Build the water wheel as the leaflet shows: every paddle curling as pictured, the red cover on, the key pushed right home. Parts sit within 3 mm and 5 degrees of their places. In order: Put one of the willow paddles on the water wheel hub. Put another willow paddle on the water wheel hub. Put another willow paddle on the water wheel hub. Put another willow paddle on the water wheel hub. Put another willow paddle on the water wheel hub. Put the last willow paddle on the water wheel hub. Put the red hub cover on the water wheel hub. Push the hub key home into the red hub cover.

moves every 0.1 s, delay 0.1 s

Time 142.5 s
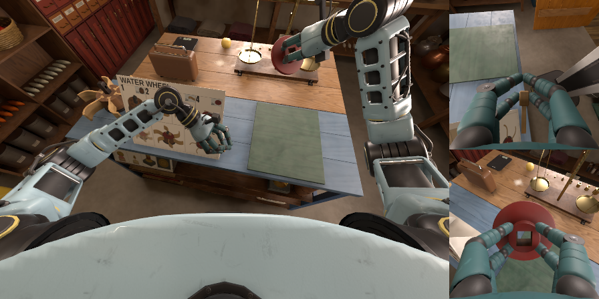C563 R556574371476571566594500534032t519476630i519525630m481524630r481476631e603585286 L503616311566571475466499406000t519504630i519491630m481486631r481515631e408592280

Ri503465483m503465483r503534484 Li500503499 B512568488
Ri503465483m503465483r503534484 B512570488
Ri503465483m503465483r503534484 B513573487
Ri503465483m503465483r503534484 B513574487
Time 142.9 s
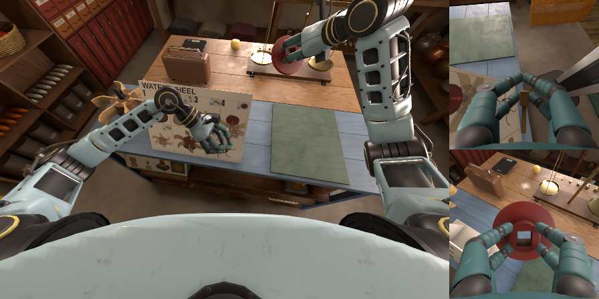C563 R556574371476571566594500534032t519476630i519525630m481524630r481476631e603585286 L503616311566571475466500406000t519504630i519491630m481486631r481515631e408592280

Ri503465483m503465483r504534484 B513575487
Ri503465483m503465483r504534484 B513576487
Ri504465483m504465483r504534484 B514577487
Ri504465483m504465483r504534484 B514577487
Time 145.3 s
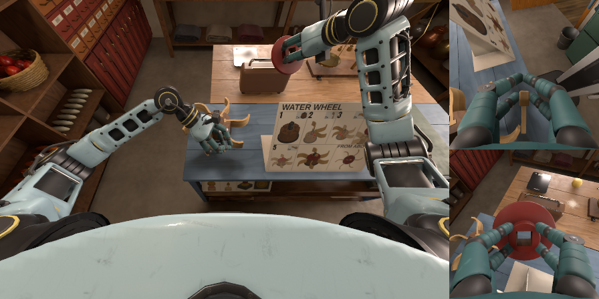C563 R556574371476571566594500534032t519476630i519525630m481524630r481476631e601585286 L503616311567570475466500406000t519504630i519491630m481486631r481515631e406592281

Ri504465483m504465483r504534484
Rt498521492i504465482m504465482r504534484
Ri504465482m504465482r504534484
Ri504465483m504465483r504534484
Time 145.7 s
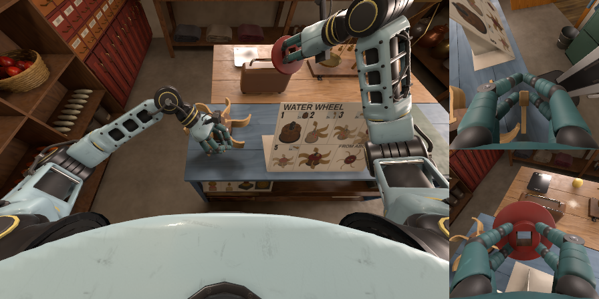C563 R556574371476571566594500534032t518476630i519524630m481524630r481476631e600585286 L503616311566571475466500406000t519504630i519491630m481486631r481515631e405592281

Ri504465483m504465483r504534484
Ri504465483m504465483r504534484
Ri504465483m504465483r504534485
Ri504465483m504465483r504534485
Ri504465483m504465483r504534484
Ri504465483m504465483r504534484
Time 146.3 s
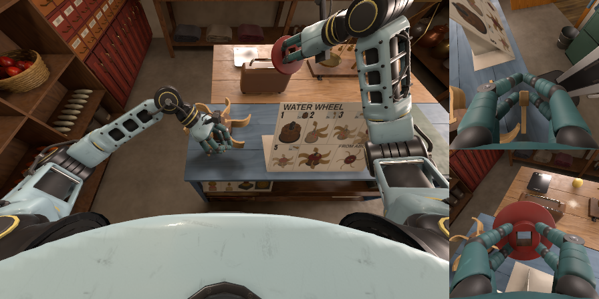C563 R556574371476571566594500534032t518476630i519524630m481524630r481476631e600585286 L503616311566571475466500406000t519504630i519491630m481486631r481515631e405592281

Ri504465483m504465483r504534484
Ri504465483m504465483r504534484
Ri504465483m504465483r504534484
R494502498499501499500i504465483m504465483r504534484
R482509495496502498500i504465483m504465483r504534484
R467517493492504497500i504465483m504465483r504534484 Li500503498
R454525491488505496500i504465483m504465483r504534484
R445530489485506496500i504465483m504465483r504534484 Li500503499
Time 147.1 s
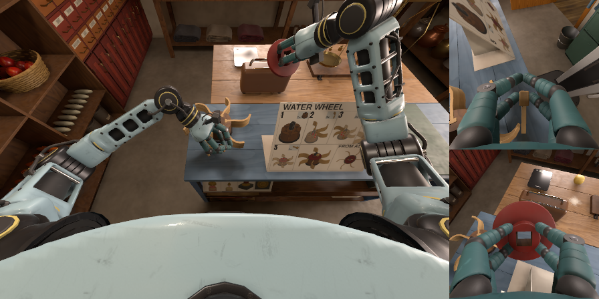C563 R551576370479574564595500532032t518476630i519524630m481524630r481476631e597585288 L503616311566571475466499406000t519504630i519491630m481486631r481515631e405592281

R441533488484507496500i504465483m504465483r504534484
R440534488484507496500i504465483m504465483r504534484
R441535488484507496500i504465483m504465483r504534484
R442536488484507496500i504465483m504465483r504534484
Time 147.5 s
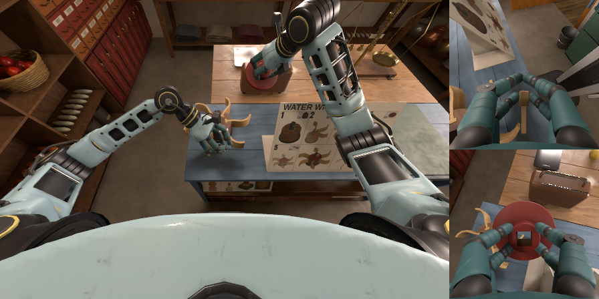C563 R534587367487585551597500525032t518476630i519524630m481524630r481476631e585585294 L503616311566571475466499406000t519504630i519491630m481486631r481515631e405592281

R442537488483507496500t500522493i504465483m504465483r504534484
R443538488483506497500i504465483m504465483r504534484e449494510
R444539488483506497500i504465483m504465483r504534484
R448539489485506498500t499522492i504465483m504465482r504534484
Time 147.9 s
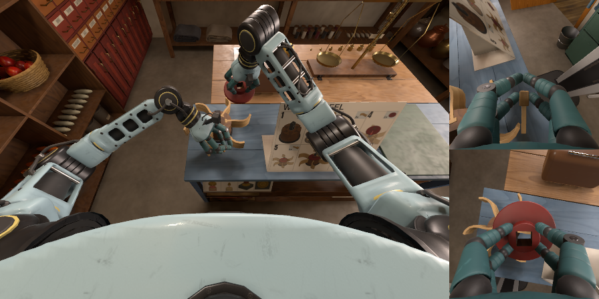C563 R515600363494594535599500517032t518476630i519524630m481524630r481476631e568585299 L503616311566571475466500406000t519504630i519491630m481486631r481515631e405592281

R455536490487506498500i504465483m504465482r504534484
R465533492489505499500i504465483m504465482r504534484
R476528494491504500500i504465483m504465483r504534484
R486521496494503501500i504465483m504465483r504534484
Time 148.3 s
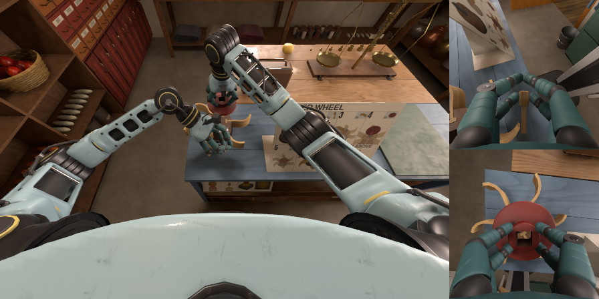C563 R499613360499598519599499510032t518476630i519524630m481524630r481476631e553583300 L503616311566571475466500406000t519504630i519491630m481486631r481515631e406592281

R494512498i504465483m504465482r504534484
Ri504465483m504465482r504534484
R501501499500500500500i504465483m504465482r504534484
R501499499i504465483m504465483r504534484
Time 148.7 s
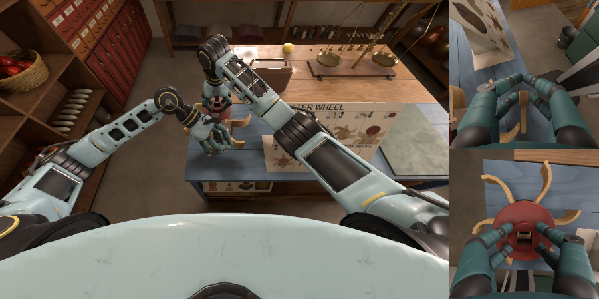C563 R495618359499599513600500508032t518476630i519524630m481524630r481476631e548583299 L503616311566571475466500406000t519504630i519491630m481486631r481515631e406592281

Ri504465483m504465482r504534484
Ri504465483m504465482r504534484
Ri504465483m504465482r504534484
Ri504465483m504465482r504534484
Ri504465483m504465482r504534484
R502499499i504465483m504465482r504534484
Ri504465483m504465482r504534484
Ri504465483m504465482r504534484
Ri504465483m504465482r504534484
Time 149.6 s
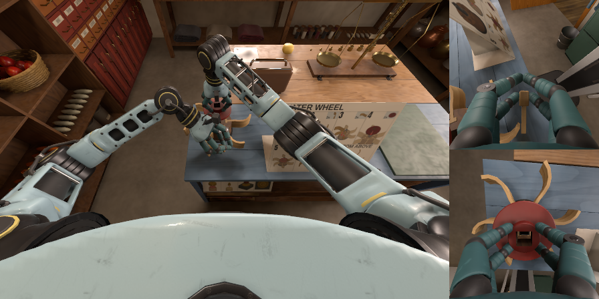C563 R496618359499599513600500508032t518476630i519524630m481524630r481476631e548582299 L503616311566571475466500406000t519504630i519491630m481486631r481515631e405592281

Ri504465483m504465482r504534484
Ri504465483m504465482r504534484
Ri504465483m504465482r504534484
R501502499500501501500i504465483m504465482r504534484
R501506498500502501500i504465483m504465482r504534484
R502508498i504465483m504465482r504534484
R501508498i504465483m504465482r504534484
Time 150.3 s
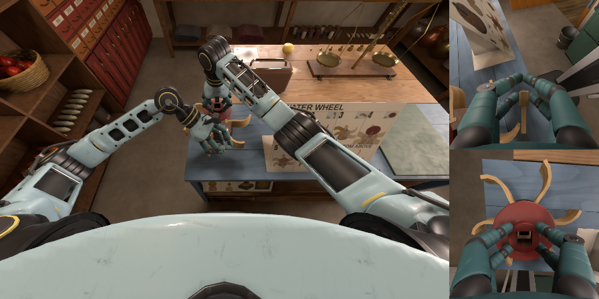C563 R496620359499599513600500507032t518476630i519524630m481524630r481476631e549583299 L503616311566571475466500406000t519504630i519491630m481486631r481515631e405592281

R501508499i504465483m504465482r504534484
R501508499i504465483m504465482r504534484
R501507499i504465483m504465482r504534484
R501507499i504465483m504465482r504534484
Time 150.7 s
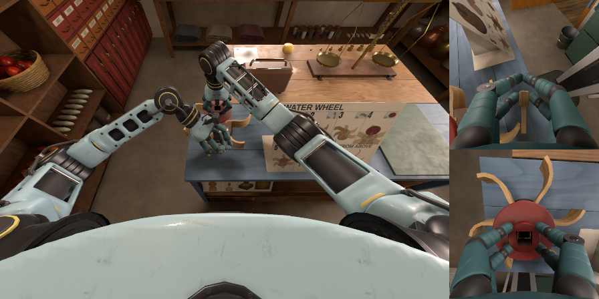C563 R496623359499599513600500506032t518476630i519524630m481524630r481476631e549584298 L503616311566571475466500406000t519504630i519491630m481486631r481515631e405592281

R501505499i504465483m504465482r504534484
Ri504465483m504465482r504534484
Ri504465483m504465482r504534484
Ri504465483m504465482r504534484
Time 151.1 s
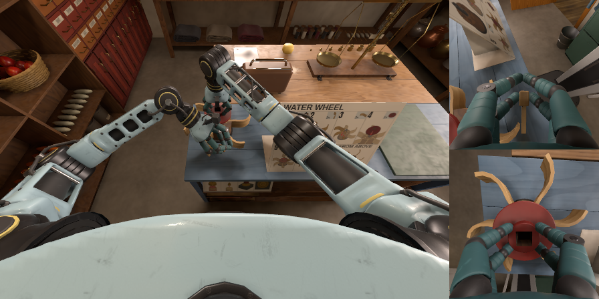C563 R496624359499599513600500506032t518476630i519524630m481524630r481476631e549585298 L503616311566571475466500406000t519504630i519491630m481486631r481515631e405592281

Ri504465483m504465482r504534484
Ri504465483m504465482r504534484
R501503498i504465483m504465482r504534484
R501511498i504465483m504465482r504534484
R501518499i504465483m504465482r504534484
R501523499i504465483m504465482r504534484
R501523499i504465483m504465482r504534484
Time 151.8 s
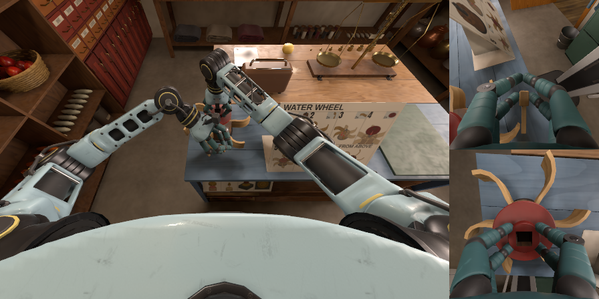C563 R496627359499599513600500506032t518476630i519524630m481524630r481476631e549586297 L503616311566571475466500406000t519504630i519491630m481486631r481515631e405592281

R501521498i504465483m504465482r504534484
R501518498i504465483m504465482r504534484
R501513499i504465483m504465482r504534484
R501509499t499512497i503480493m503479493r503520494
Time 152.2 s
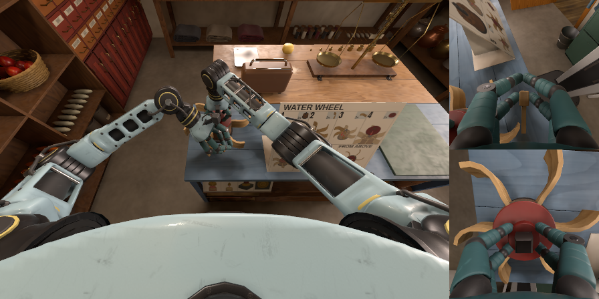C563 R496635359499599513600500506032t518476630i519524630m481524630r481476631e548588296 L503616311566571475466500406000t519504630i519491630m481486631r481515631e405592281

Rt500501500i500498500m500498500r500502500
Rt500498500i500502500m500502500r500498500
Rt500496500i500504500m500504500r500496500
Rt500493500i500507500m500507500r500492500
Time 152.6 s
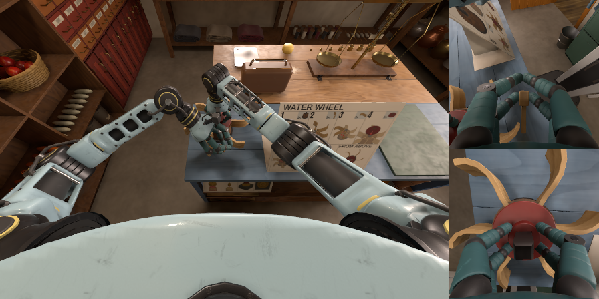C563 R496637359499599513600500506036t519474630i519526631m481526631r481474631e548589295 L503616311566571475466500406000t519504630i519491630m481486631r481515631e405592281

Rt500492500i500508500m500509500r500491500 Lt500497499
Rt500495500i500505500m500509500r500491499 Li500504498
Rm500508500r500492499
Rr500495500
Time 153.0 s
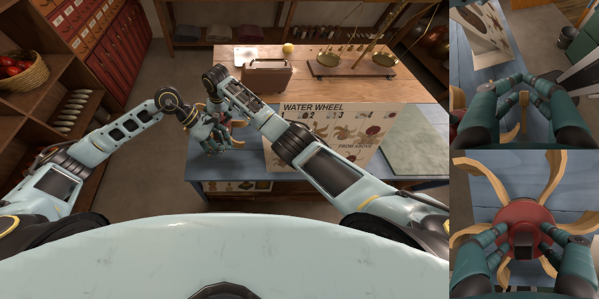C563 R496637359499599513600500506051t519466630i519533631m481533630r481467631e548589295 L503616311566571475466500406000t519504630i519491630m481486631r481515631e405592281

Rt500500501m500504501r500500501 Lt500498499i500504499
Rr500503501
hold
Rm500500501r500503500
Rr500503500
R501498499m500499500
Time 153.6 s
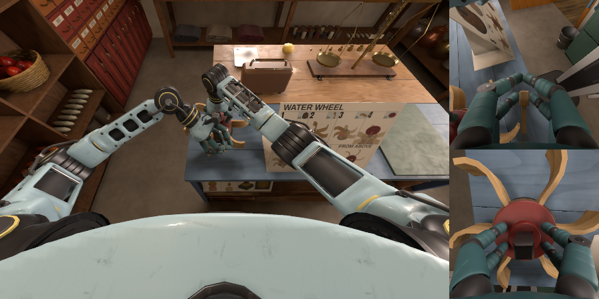C563 R496637359499599513600500506052t519466631i519534631m481537631r481465631e548589296 L503616311566571475466500406000t519504630i519491631m481486631r481515631e406592281

R501486499m500499500r500501500
R502470500501500500500m500498500e505491506
R511456501503500500500e514491508
R523451504506501500500e524493508
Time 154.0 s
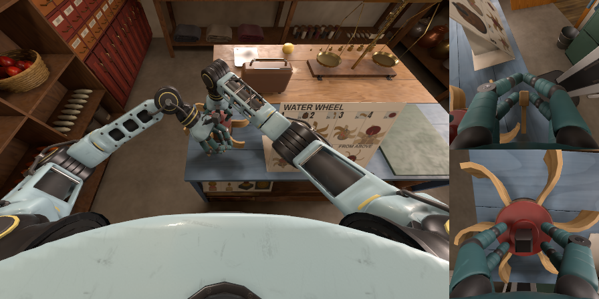C563 R496632359499599514600500506052t519466631i519534631m481536631r481466631e549588296 L503616311566570475466500406000t519504630i519491631m481486631r481515631e406592281

R540457507510502501500
R554465511512502501500
R564473512514502500500 Li500503498
R569478512514502500500
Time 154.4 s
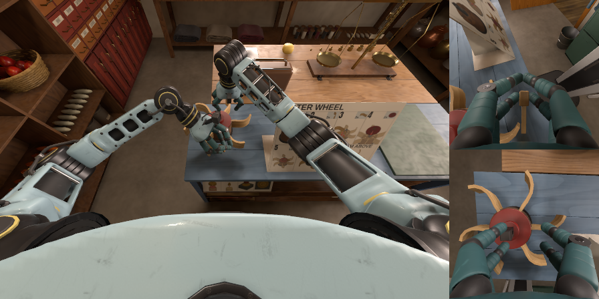C563 R508618362498597525600501505052t519466631i519534631m481535631r481466631e559588298 L503616311567570475466500406000t519504630i519491631m481486631r481515631e406592281

R570481512515502500500e557507487
R571482512515502500500
R571483511515502500500
R570484510515503499500
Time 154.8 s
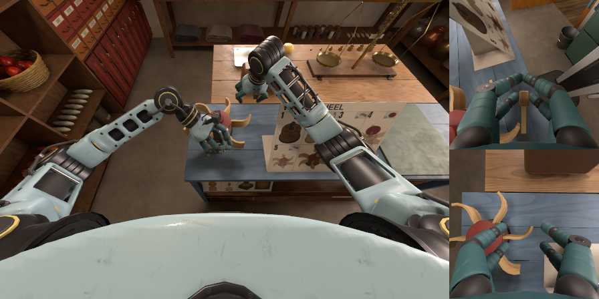C563 R531612367498591541600501503052t519466631i519534631m481535631r481466631e577591293 L503616311566570475466500406000t519504630i519491630m481486631r481515631e405592281

R567485509514503499500
R561487508513502499500 L501500500
R544490505509501500500e530498482 L505501511501497501500
Re518497490 L511502526501494503500
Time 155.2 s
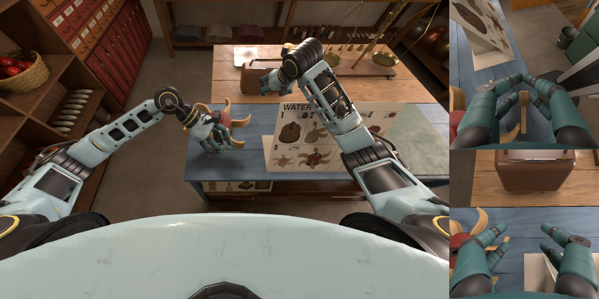C563 R552607370500584555600500500052t519466631i519534631m481535631r481466631e593592286 L503616312566571475466500406000t519504630i519491630m481486631r481515631e405592281

R509497501 L517503543502489505500
L521505555502486506500
L524507562502484507500
L524508564502484507500
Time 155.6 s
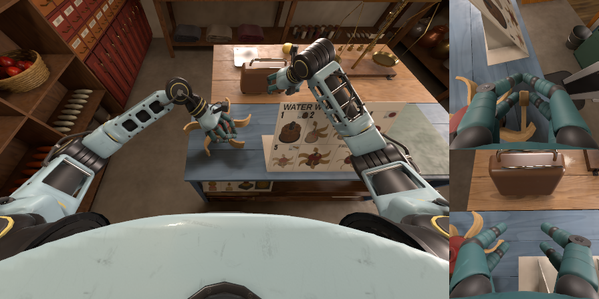C563 R556606371500582557600500500052t519466631i519534631m481535631r481466631e597591283 L508618326565574483476499403000t519504630i519491630m481486631r481515631e412591287

L524509565502483508500
L523511564503483508500
L519513560503484507500
L514516552502486506500
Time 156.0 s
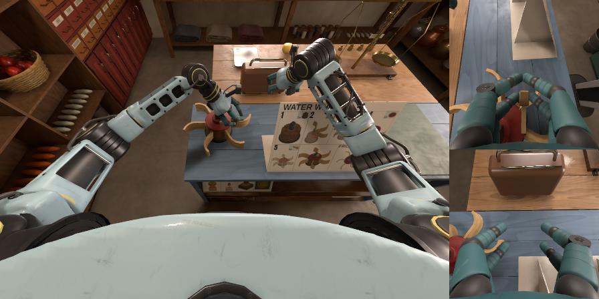C563 R556606371500582557600500500052t519466631i519534631m481535631r481466631e597591283 L516621347560580495494498400000t519504630i519491630m481486631r481515631e426587296

L507517539502488505500
L501517526502491504500
L498512514502494503500
R499499498 L497507506
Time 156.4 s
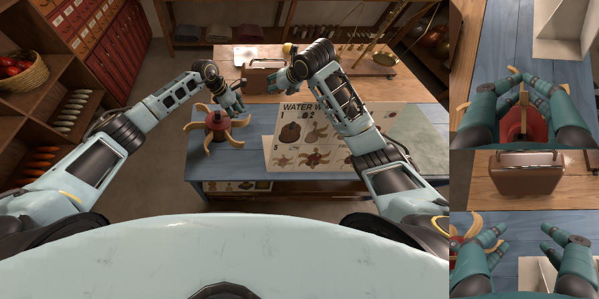C563 R556606371500582557600500500052t519466631i519534631m481535631r481466631e597591283 L519627360556583503506499400000t519504630i519491630m481486631r481515631e437583300

hold
hold
hold
hold
hold
